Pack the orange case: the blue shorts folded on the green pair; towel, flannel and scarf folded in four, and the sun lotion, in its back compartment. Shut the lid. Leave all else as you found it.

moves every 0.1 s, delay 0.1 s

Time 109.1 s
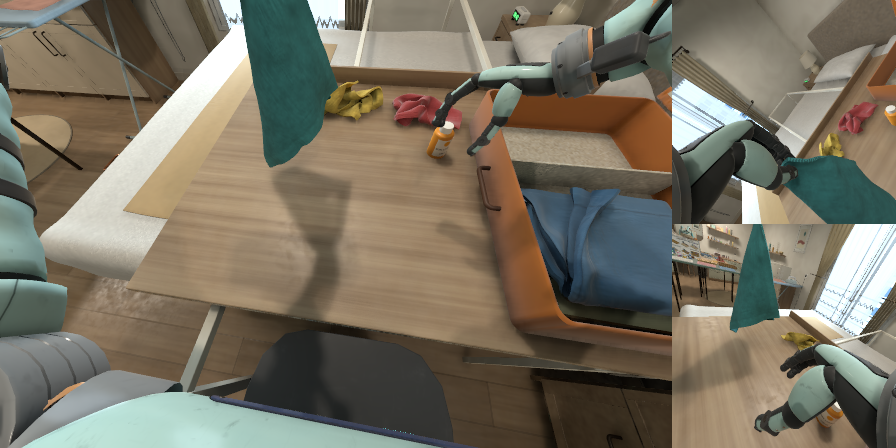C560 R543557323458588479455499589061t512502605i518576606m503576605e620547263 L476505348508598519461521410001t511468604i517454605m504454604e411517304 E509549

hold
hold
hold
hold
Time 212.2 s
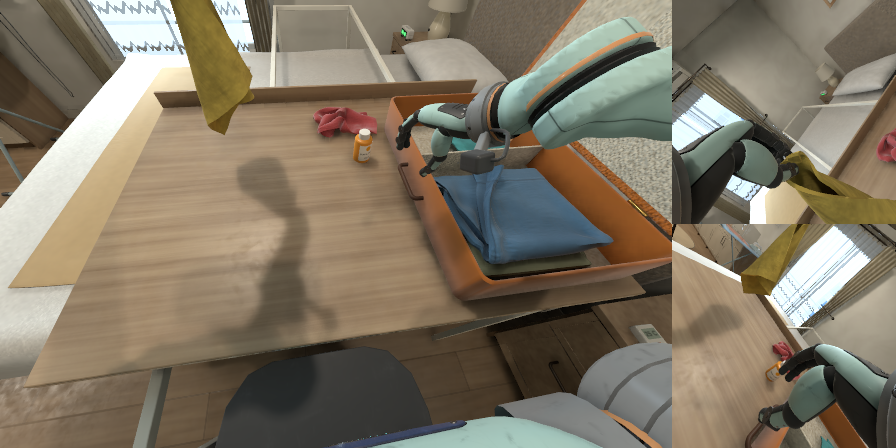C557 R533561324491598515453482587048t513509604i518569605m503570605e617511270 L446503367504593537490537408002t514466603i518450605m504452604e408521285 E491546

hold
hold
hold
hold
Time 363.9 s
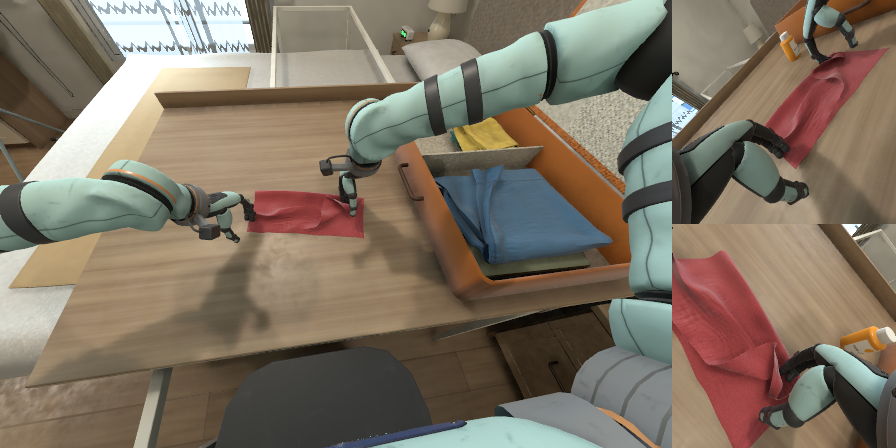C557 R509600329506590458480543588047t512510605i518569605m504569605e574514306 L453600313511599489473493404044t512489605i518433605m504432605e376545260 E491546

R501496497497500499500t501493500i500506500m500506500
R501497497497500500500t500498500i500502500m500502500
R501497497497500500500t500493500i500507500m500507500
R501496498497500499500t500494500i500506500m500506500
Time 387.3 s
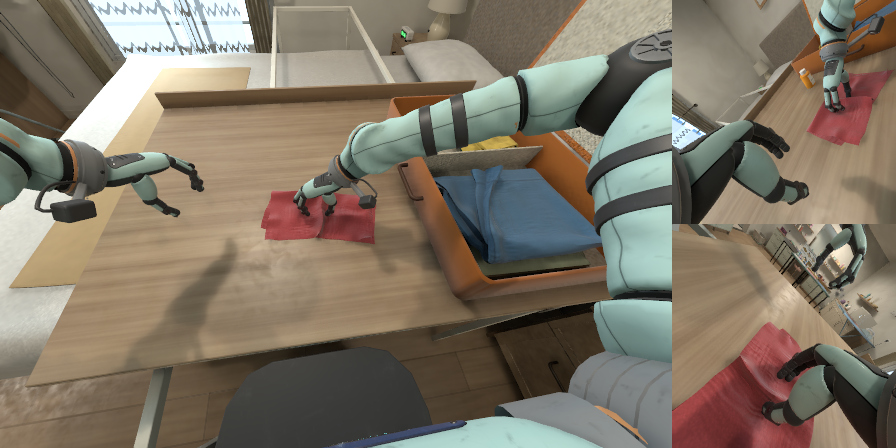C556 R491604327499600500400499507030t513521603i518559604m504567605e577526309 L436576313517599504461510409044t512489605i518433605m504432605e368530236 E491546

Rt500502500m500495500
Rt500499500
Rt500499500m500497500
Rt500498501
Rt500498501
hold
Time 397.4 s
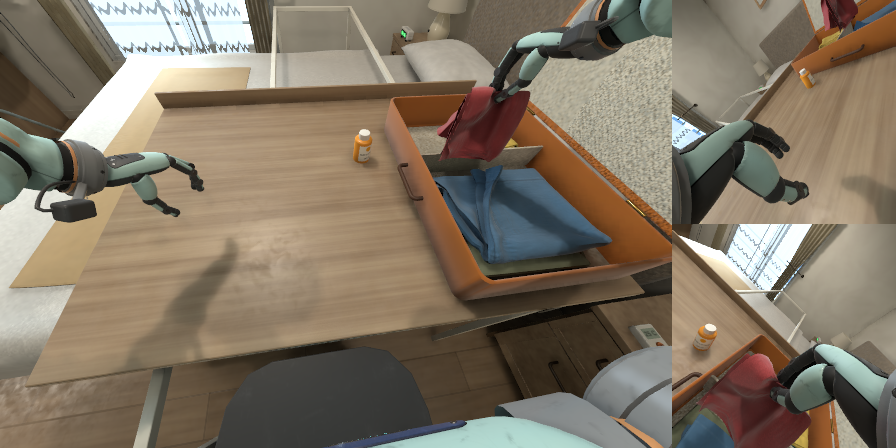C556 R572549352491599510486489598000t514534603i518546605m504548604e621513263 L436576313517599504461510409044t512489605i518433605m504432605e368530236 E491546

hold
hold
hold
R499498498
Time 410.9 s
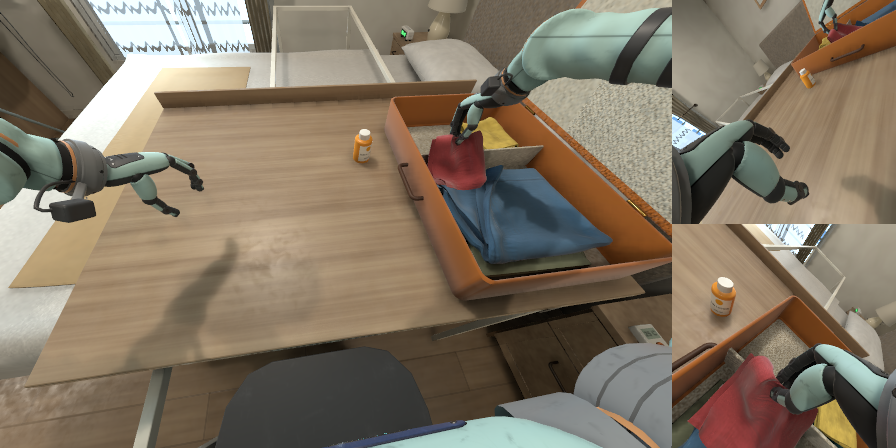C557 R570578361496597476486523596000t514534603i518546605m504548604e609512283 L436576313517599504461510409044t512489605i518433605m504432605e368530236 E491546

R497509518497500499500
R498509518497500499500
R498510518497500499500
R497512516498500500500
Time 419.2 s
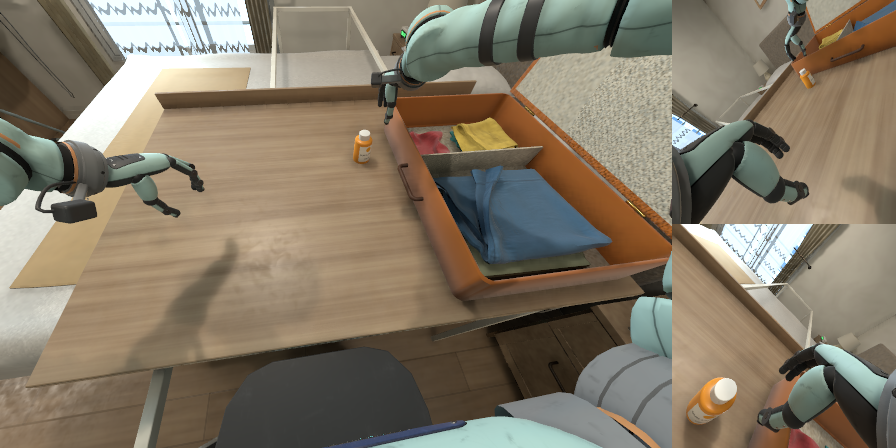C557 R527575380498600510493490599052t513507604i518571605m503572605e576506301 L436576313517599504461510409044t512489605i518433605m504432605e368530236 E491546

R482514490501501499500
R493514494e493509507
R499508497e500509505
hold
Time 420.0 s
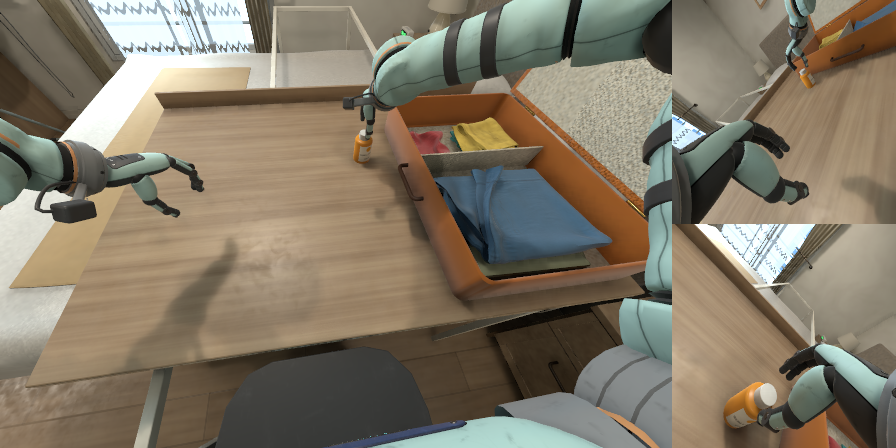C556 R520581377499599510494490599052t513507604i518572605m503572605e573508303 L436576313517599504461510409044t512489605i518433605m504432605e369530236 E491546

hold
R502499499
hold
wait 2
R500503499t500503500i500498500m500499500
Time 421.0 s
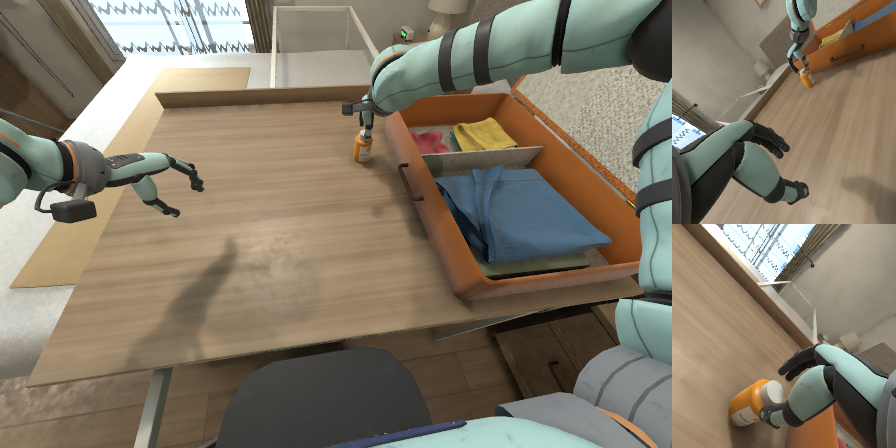C556 R520585377499600509494491599044t513512604i518568605m503570605e572510304 L436576313517599504461510409044t512489605i518433605m504432605e369530236 E491546

R501501499i500501500m500499500
Ri500501500
hold
Rt500503500i500497500m500497500
Rt500505500i500495500m500495500
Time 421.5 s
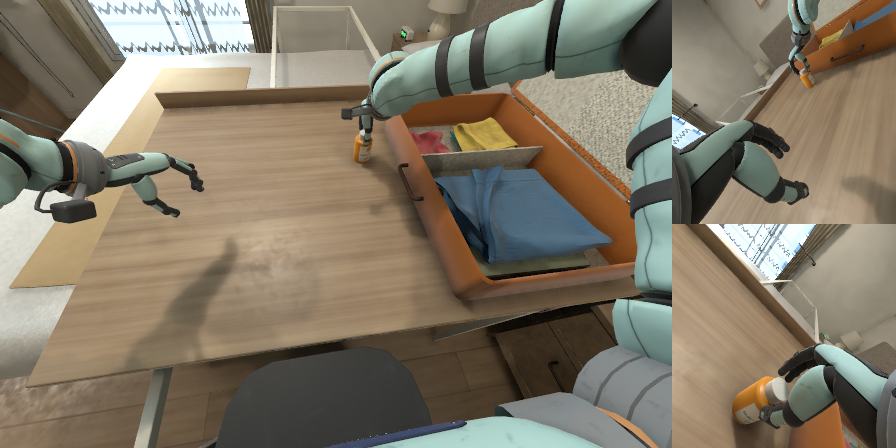C556 R520587377499600509494491599044t513511604i518567605m503568605e572511305 L436576313517599504461510409044t512489605i518433605m504432605e369530236 E491546

Ri500495500m500495500
Rt500504500i500495500m500495500
Rt500504500i500495500m500495500
Rt500504500i500495500m500495500
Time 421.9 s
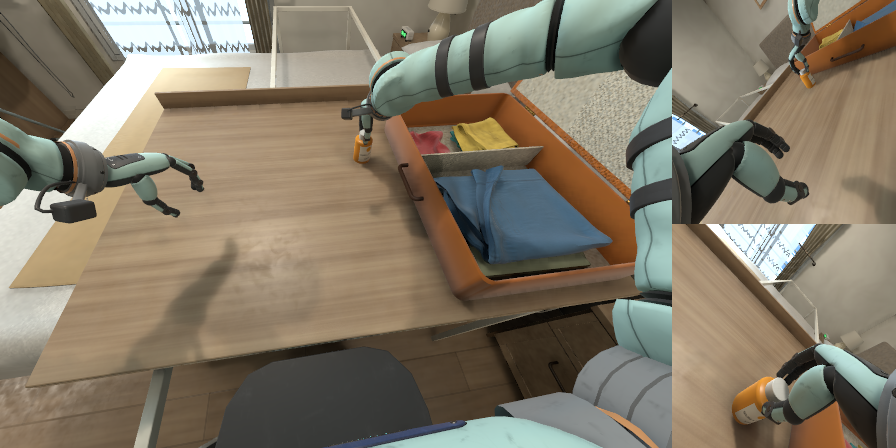C556 R520587377499600509494491599032t513516604i518561605m503562605e572511305 L436576313517599504461510409044t512489605i518433605m504432605e369530236 E491546

Rt500504500i500495500m500495500
Rt500504500i500495500m500495500
Rt500504500i500497500m500495500
Rt500499500i500501500m500495500
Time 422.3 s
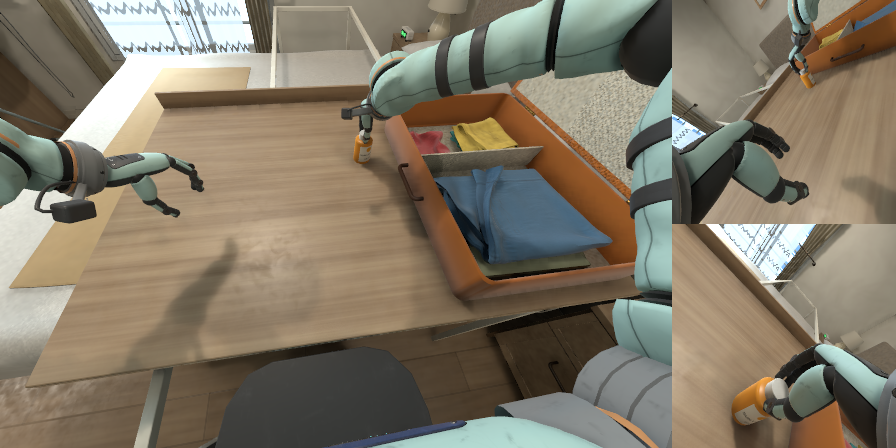C556 R520587377499600509494491599024t513520605i518556606m503556605e572511305 L436576313517599504461510409044t512489605i518433605m504432605e369530236 E491546

Rt500505499i500496499m500499499
Rt501511497i499493498m500498498
Rt500509498i500495499m500499499
Rt500509498i500495499m500498499
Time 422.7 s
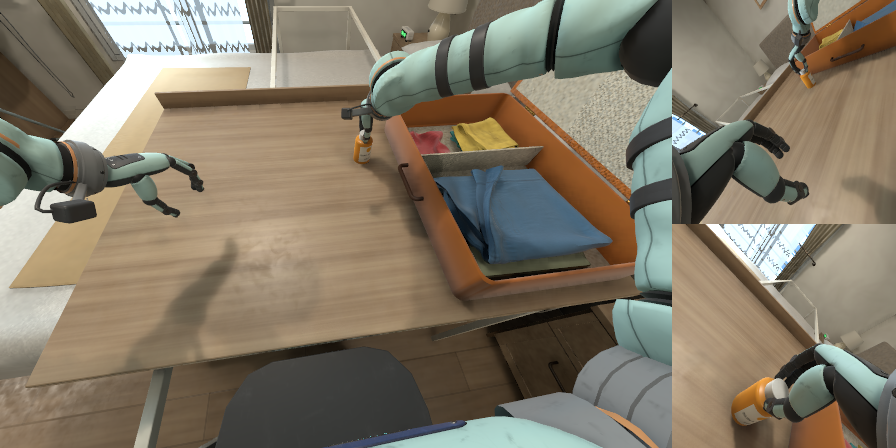C556 R520587377499600509494491599022t513521604i518556605m503555605e572511305 L436576313517599504461510409044t512489605i518433605m504432605e369530236 E491546

Rt500510498i500494498
Ri499493498m501496499
Rt501511498
hold
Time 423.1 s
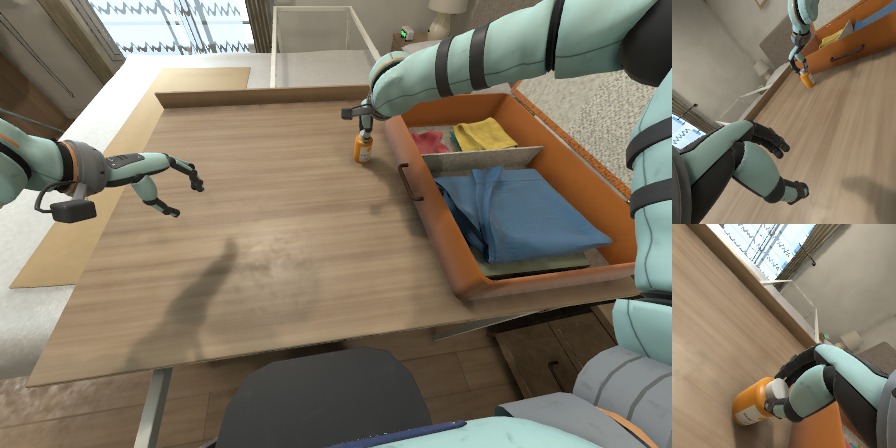C556 R520587377499600509494491599022t512521604i518555605m504556605e572511305 L436576313517599504461510409044t512489605i518433605m504432605e369530236 E491546

Ri500493498
R501498499
R501495499t502512497i500492498
R501492499i499492498
R501488499m500495498
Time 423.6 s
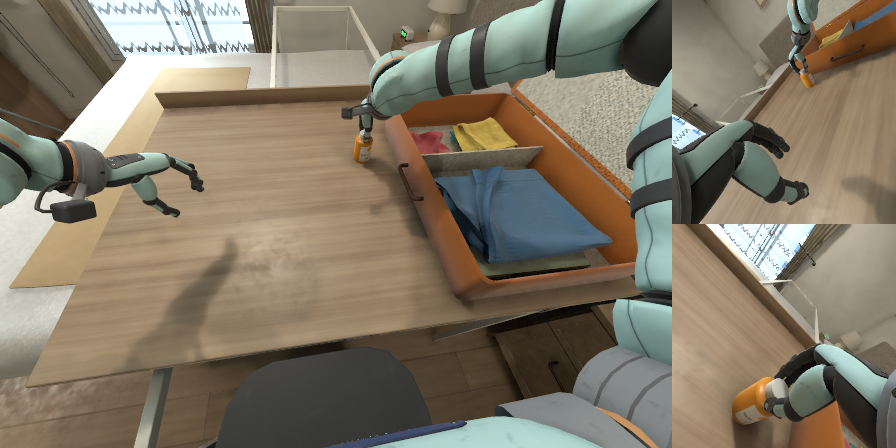C557 R520586377499600509494491599022t513521605i518555605m504555605e572510304 L436576313517599504461510409044t512489605i518433605m504432605e369530236 E491546

R501485499
R501484499t501513496
R501484499t501514496i500491497
R501488499
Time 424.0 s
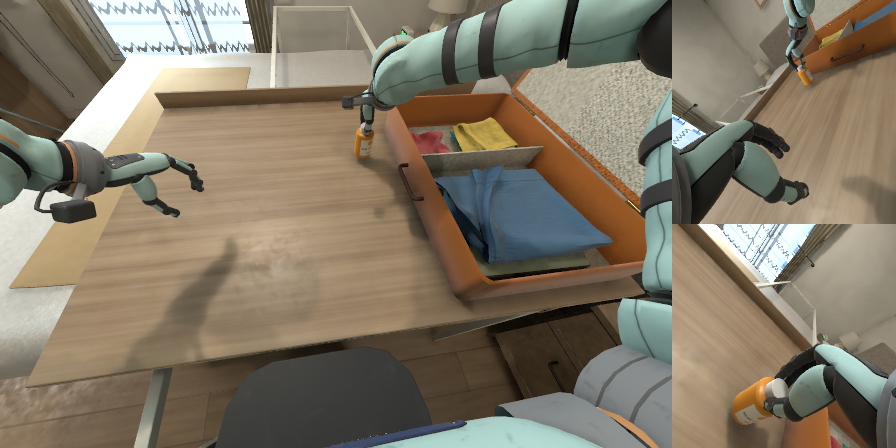C556 R520580377499600509494491599021t513521604i518555605m504555605e573508303 L436576313517599504461510409044t512489605i518433605m504432605e368530236 E491546

R501492499
R500495499
hold
hold
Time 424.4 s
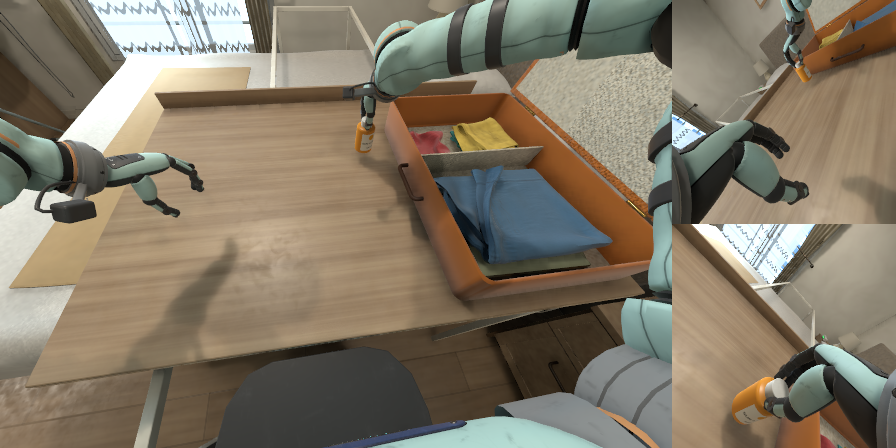C557 R520578377499600509494491599021t513521604i519555605m504555605e573507303 L436576313517599504461510409044t512489605i518433605m504432605e368530236 E491546

hold
R502490499
R502481500
R504473502
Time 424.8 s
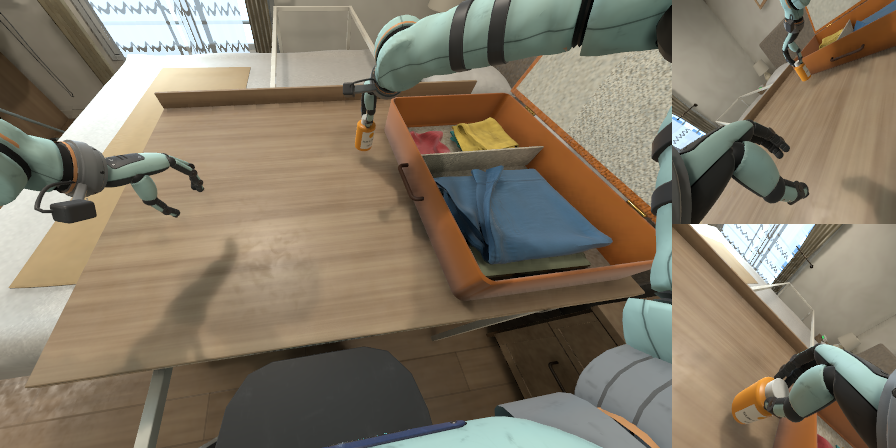C557 R520575377499600509494491599021t513521604i519555605m504555605e573507302 L436576313517599504461510409044t512489605i518433605m504432605e369530236 E491546

R507469504e501492495
R513469506
R518472508
R523476511
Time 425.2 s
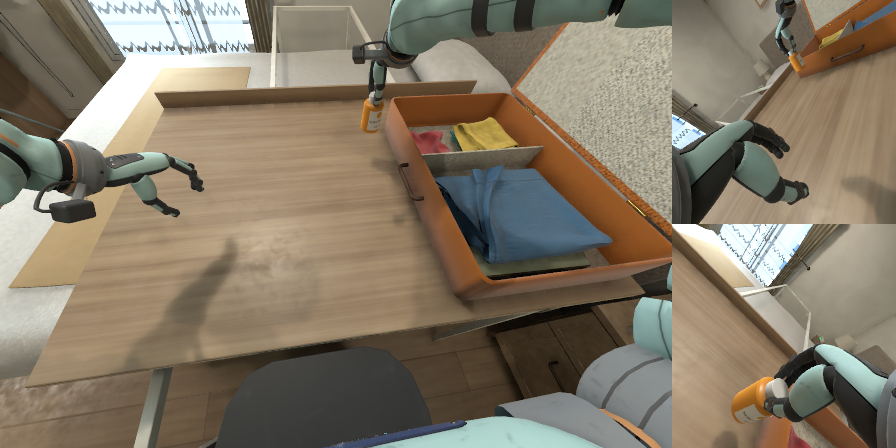C557 R524563380499600509494491599021t513521604i519555605m504555605e575503300 L436576313517599504461510409044t512489605i518433605m504432605e369530236 E491546

R527482512
R530489513
R530494513
R531498513
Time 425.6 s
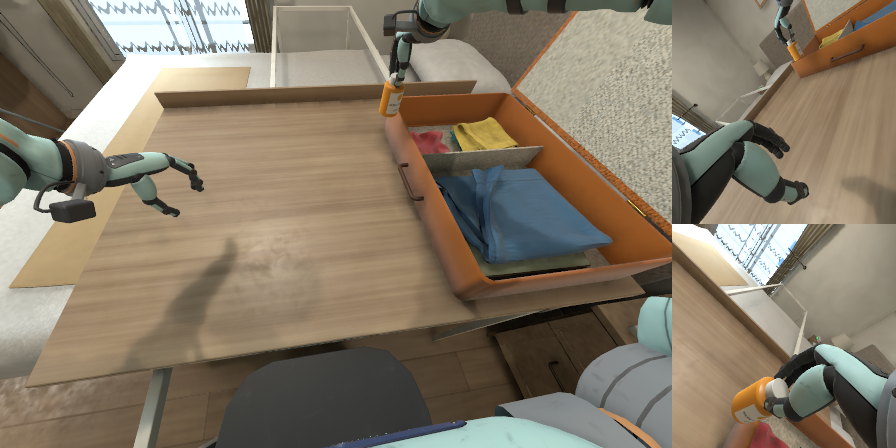C557 R537557386499600508494492599021t513521604i519555605m504555605e582505299 L436576313517599504461510409044t512489605i518433605m504432605e368530236 E491546

R532499513
R531500513
R531500513e504510504
R531501514e502511505
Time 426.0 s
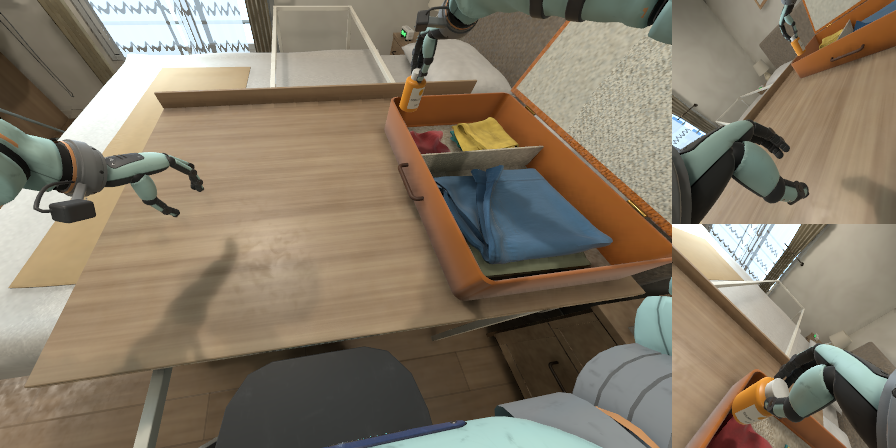C557 R549557392499600508494492599021t513521604i519555605m504555605e586509299 L436576313517599504461510409044t512489605i518433605m504432605e368530236 E491546

R529502514e501514506
R528507514e499516508
R527511515
R525514514
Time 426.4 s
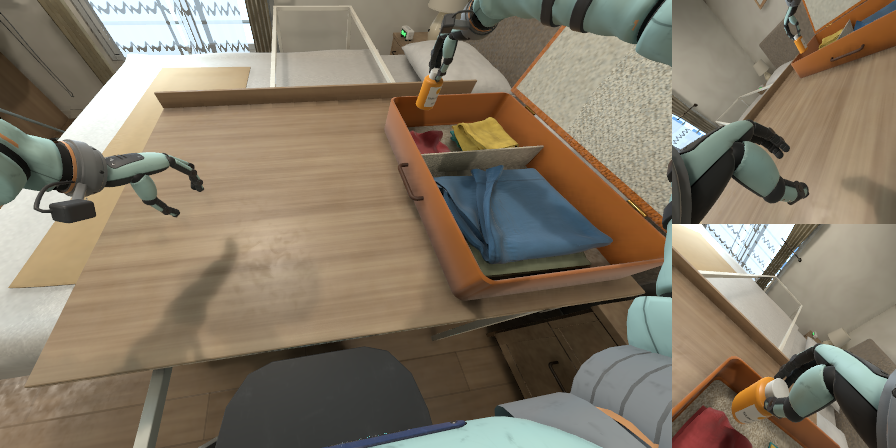C557 R562560399499600508494492599021t513521604i519555605m504555605e587514301 L436576313517599504461510409044t512489605i518433605m504432605e368530236 E491546

R522518512
R519523510
R514525507
R509521503
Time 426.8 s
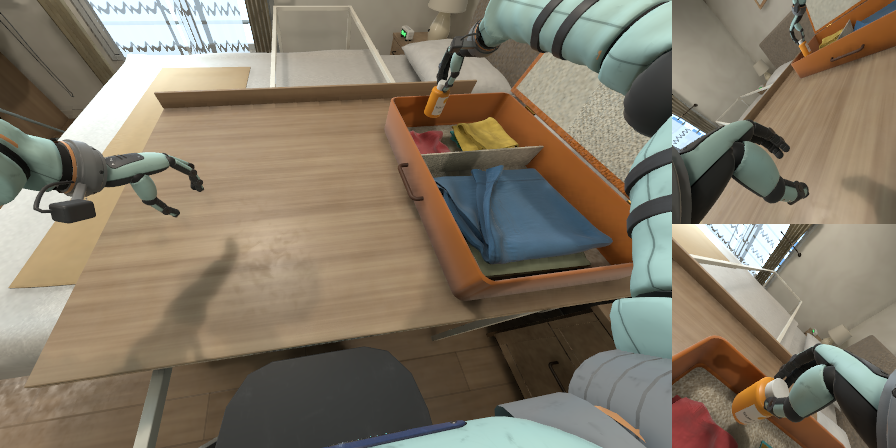C557 R571571405499600508494492599021t513521604i519555605m504555605e586525305 L436576312517599504461510409044t512489605i518433605m504432605e368530236 E491546

R505514500
R501506499
hold
hold
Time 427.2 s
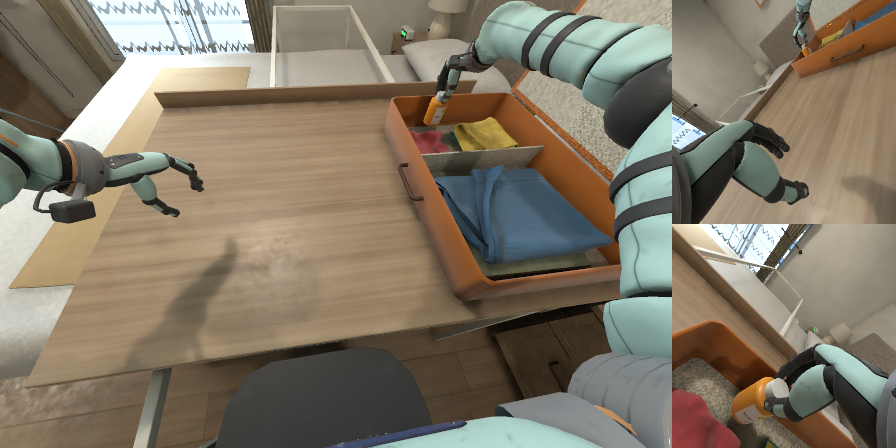C557 R573576406499600509494491599021t513521604i519555605m504555605e586528306 L436576312517599504461510409044t512489605i518433605m504432605e368530236 E491546

hold
R500498498
R500498497
hold
hold
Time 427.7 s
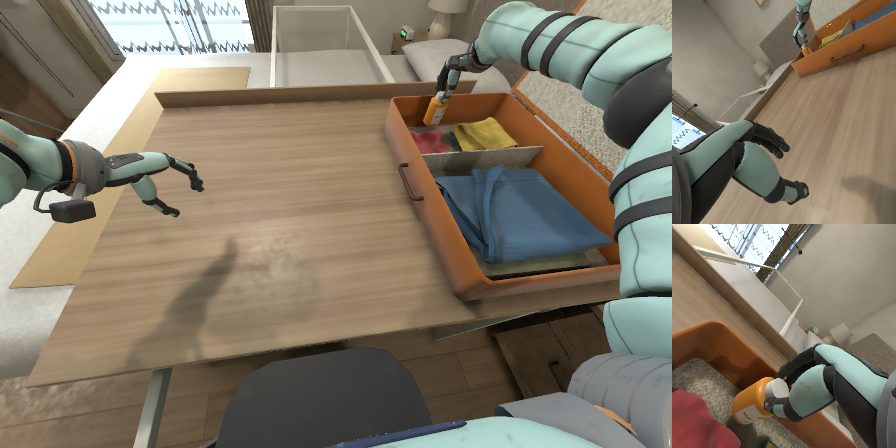C557 R573576406499600509494491599021t513521604i519555605m504555605e586528306 L436576312517599504461510409044t512489605i518433605m504432605e368530236 E491546

hold
R499500498
R499503498
R500505498
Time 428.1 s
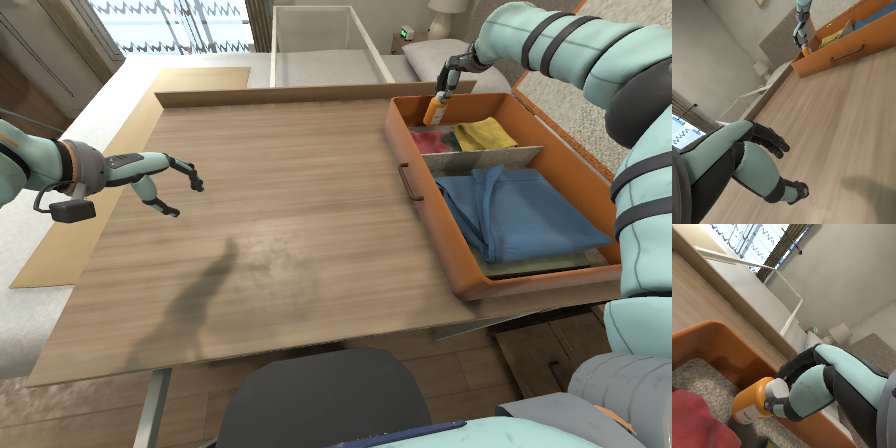C557 R572576406499600509494491599021t513521604i519555605m504555605e586528306 L436576312517599504461510409044t512489605i518433605m504432605e368530236 E491546

R500507498
R500508498
R500509498
R500508498
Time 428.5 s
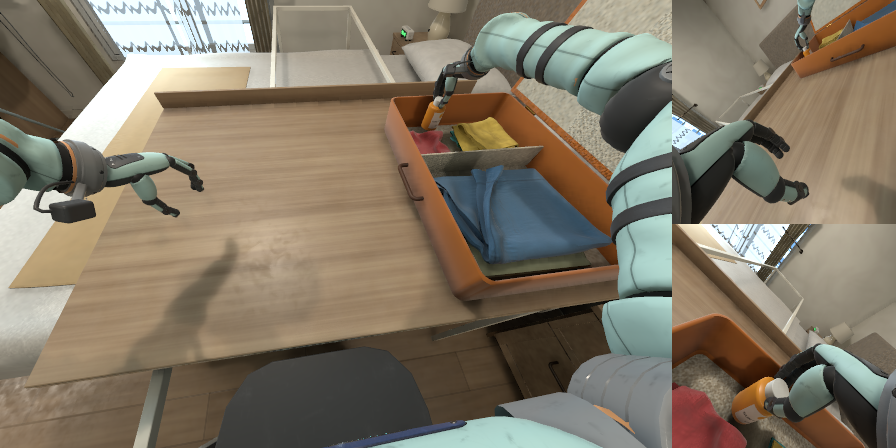C557 R573581406499600509494491599021t513521604i519555605m504555605e587530306 L436576312517599504461510409044t512489605i518433605m504432605e368530236 E491546

R500507498
R500506498
R500504498
hold
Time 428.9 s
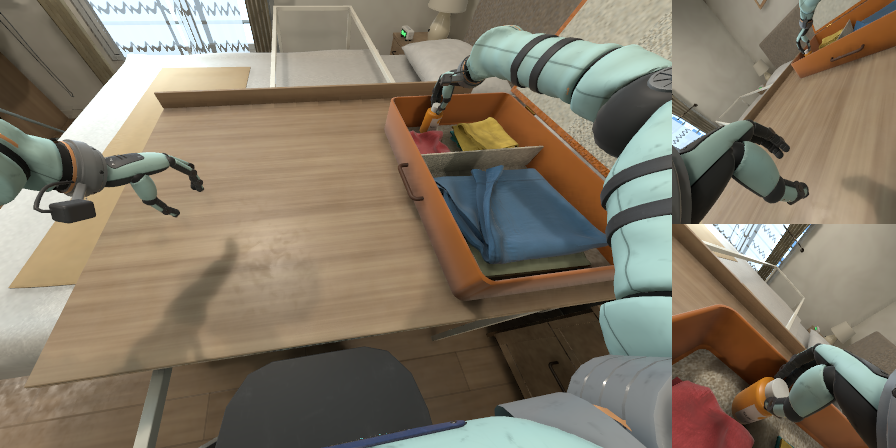C557 R573584406499600509494491599021t513521604i519555605m504555605e587532306 L436576312517599504461510409044t512489605i518433605m504432605e368530236 E491546

hold
R499499498
hold
R500499498
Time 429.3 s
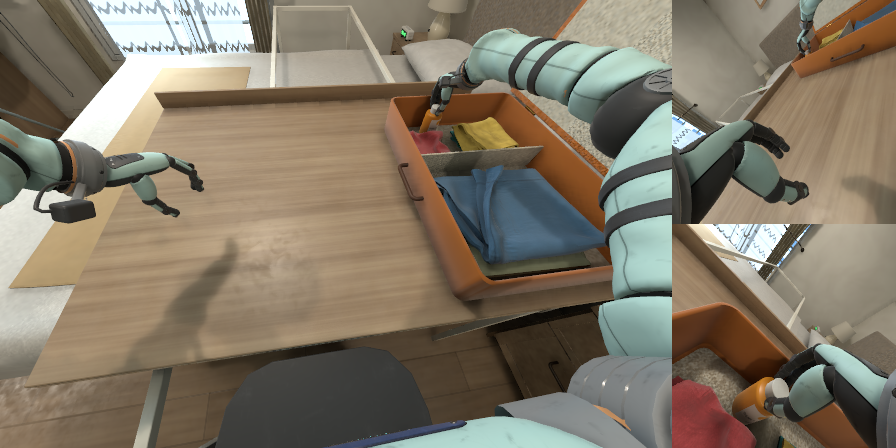C557 R572585406499600509494491599021t513521604i519555605m504555605e587532307 L436576312517599504461510409044t512489605i518433605m504432605e368530236 E491546

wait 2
Rt501507498i499496499m500497499
Rt500499500i500499500m500499500
Ri500501500m500501500
Rt500499500i500502500m500502500
Rt500499500i500502500m500503500
Rt500498500i500502500
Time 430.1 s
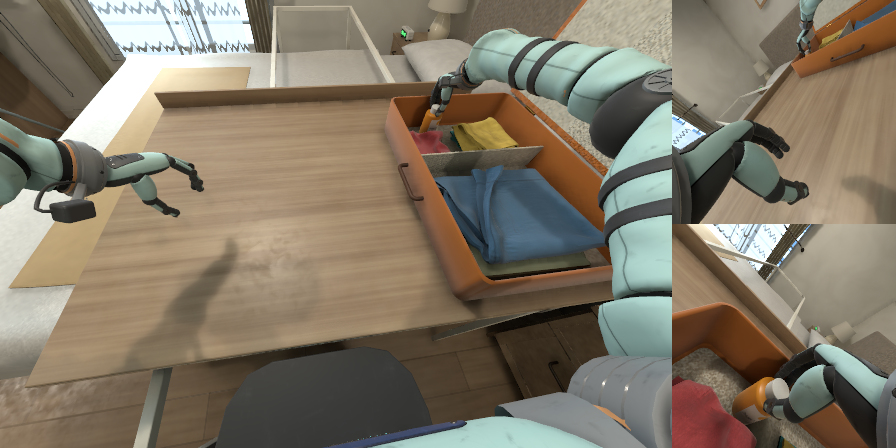C557 R572585406499600509494491599025t513519604i519557605m503557605e587532307 L436576313517599504461510409044t512489605i518433605m504432605e368530236 E491546

hold
Rt500499500m500502500
Rt500497500i500504500m500505500
R500498497i499504500m500504500
R500497496t500496500i499505500m500505500
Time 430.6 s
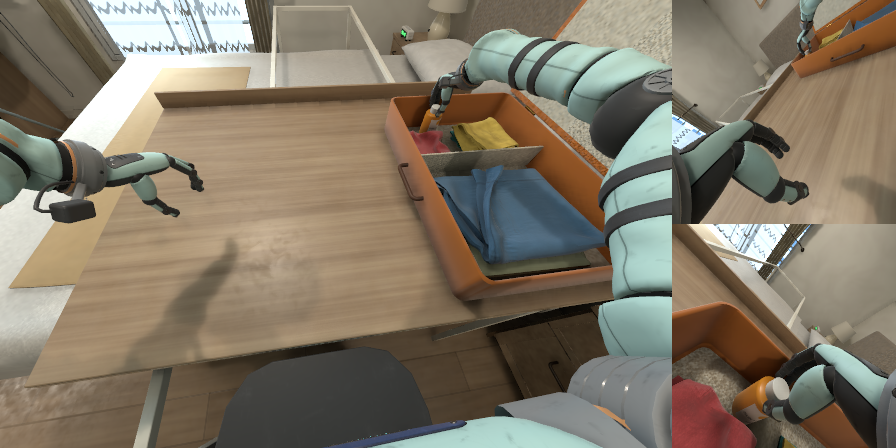C557 R572585406499600509494491599031t513517604i519561605m503561605e587532306 L436576312517599504461510409044t512489605i518433605m504432605e368530236 E491546

R500496496i499504500m500504500
hold
Ri500501500
hold
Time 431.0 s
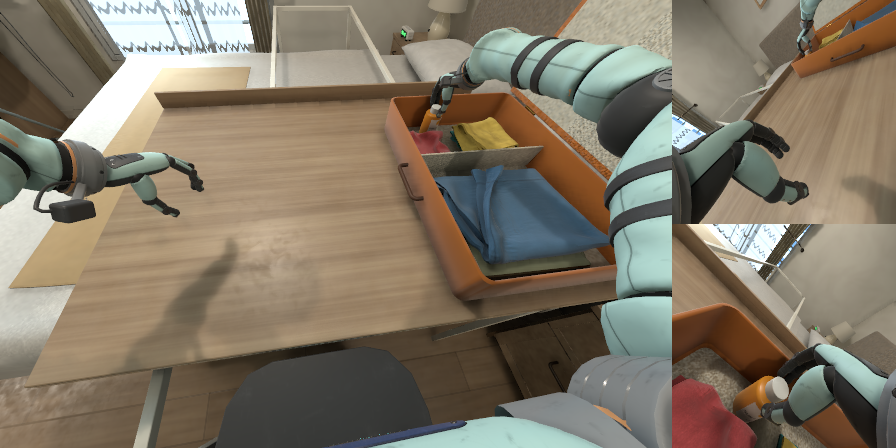C557 R572584405499600509494491599039t513514604i518565605m503566605e588531306 L436576313517599504461510409044t512489605i518433605m504432605e368530236 E491546

hold
hold
hold
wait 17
R500494498
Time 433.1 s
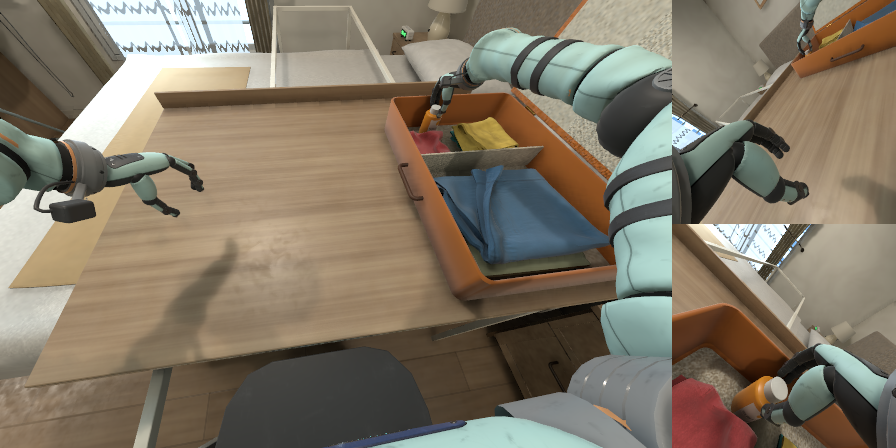C557 R572584405499600509494491599039t513514604i518565605m503566605e588531306 L436576313517599504461510409044t512489605i518433605m504432605e368530236 E491546

R500489498
R500484498
R500481497t500499500i500501500m500501500e496491499
R500480496
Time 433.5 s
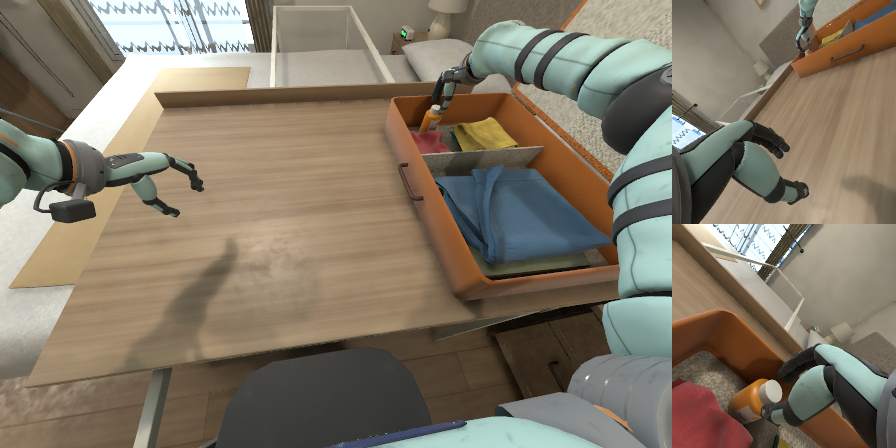C557 R572581405499600509494491599039t513514604i518565605m503566605e588530306 L436576312517599504461510409044t512489605i518433605m504432605e368530236 E491546

R499481494t500498500i500502500m500501500
R498483491m500501500
R497484490t500498500m500501500
R497488491i500501500
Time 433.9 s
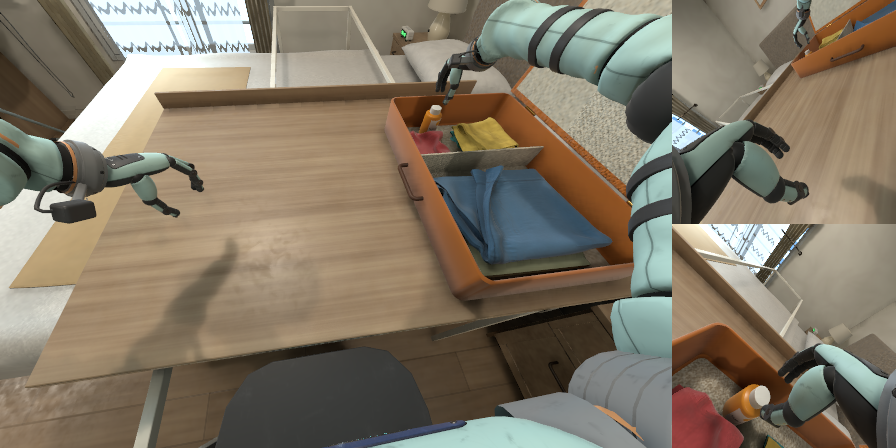C557 R572573403499600509494491599042t513512604i518567605m503567605e589524304 L436576313517599504461510409044t512489605i518433605m504432605e368530236 E491546

R498492492
R499495495
hold
hold
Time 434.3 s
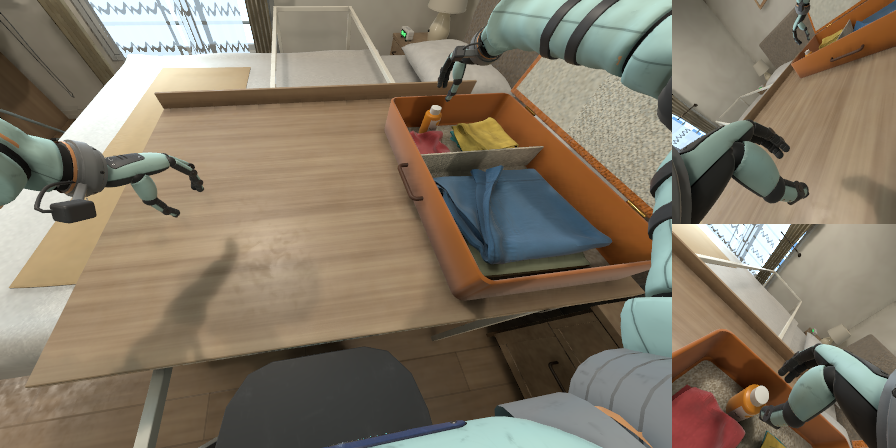C556 R571570401499600509494491599044t512511604i518567605m503567605e591521302 L436576313517599504461510409044t512489605i518433605m504432605e368530236 E491546

hold
R500498498 E492496
E469483
E436464
E403446
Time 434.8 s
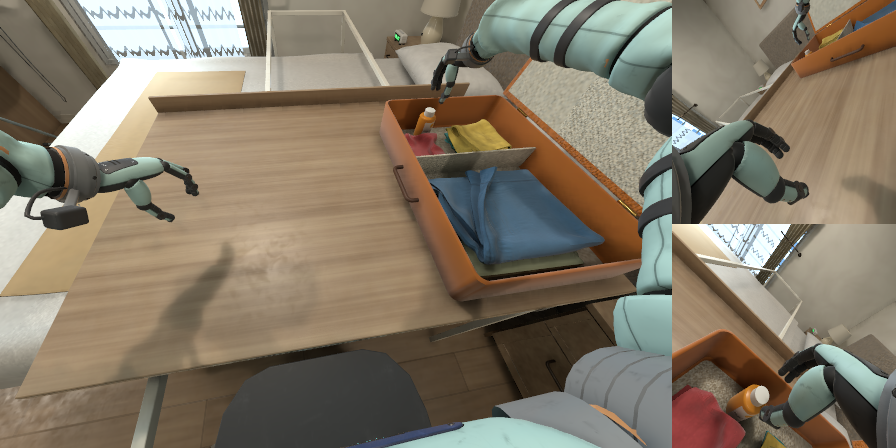C554 R559571405499600509487491599044t512511604i518567605m503567605e586522307 L430577307516599505467510406044t512489605i518433605m504432605e368531226 E487544

E381434
E376430
E387437
E415452
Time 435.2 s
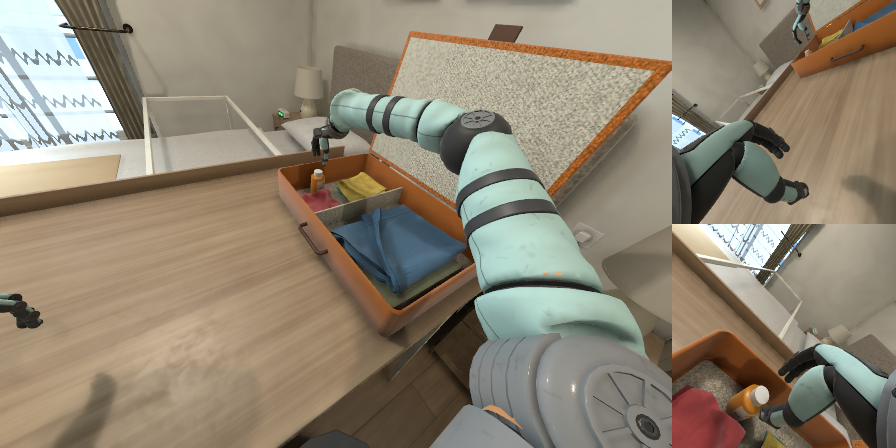C536 R470577409495600507442491581044t512511604i518567605m503567605e539528336 L402583263512599512515510402044t512489605i518433605m504432605e386537162 E459528

E450472
hold
hold
hold
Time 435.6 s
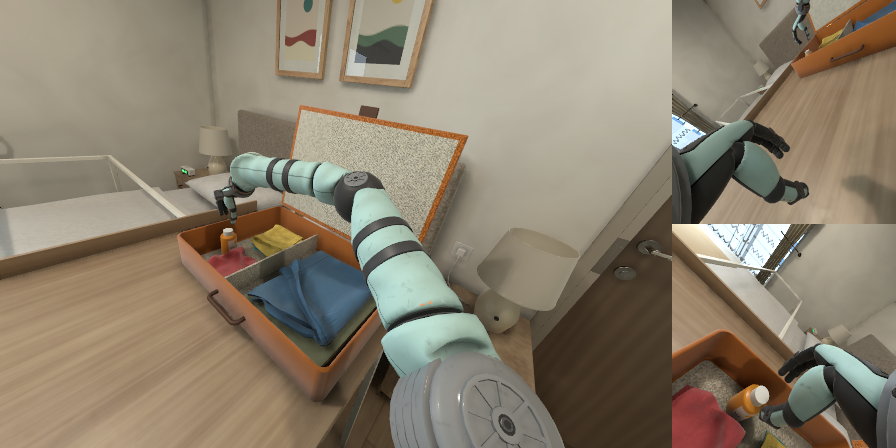C526 R430581397493600506426491566044t512511604i518567605m503567605e514532341 L397587239509599514537510408044t512489605i518433605m504432605e404541137 E446520

hold
hold
hold
R510498497500501500500t500501500i500499500
R519498495499502500500t500502500i500498500m500498500
